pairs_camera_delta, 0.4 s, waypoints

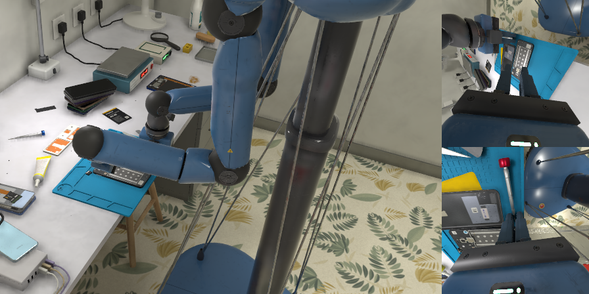R -203 57 1526, -13 80 59, 98 21 -6, 9. L -270 31 1339, 12 19 97, -30 94 -14, 22. Base. Camera 989, 13 -80 -59

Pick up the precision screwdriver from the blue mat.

R: position x=-1 y=+1 z=+1 rotation rx=-0.6 ry=+4.0 rz=+2.9 grip=+1 | L: position x=+0 y=+0 z=+0 | base forward=+0 left=+0 turn_left=+0.0
